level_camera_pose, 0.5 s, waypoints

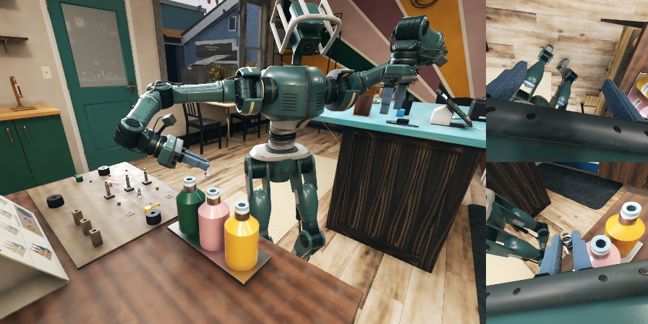R -107 264 619, 87 46 15, 17 1 -99, 16. L 452 113 724, 0 100 0, -73 0 -68, 110. Base. Camera 1307, 1 38 92, 100 -2 0
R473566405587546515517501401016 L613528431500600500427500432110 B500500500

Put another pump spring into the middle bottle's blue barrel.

R475567402588545516518500402000
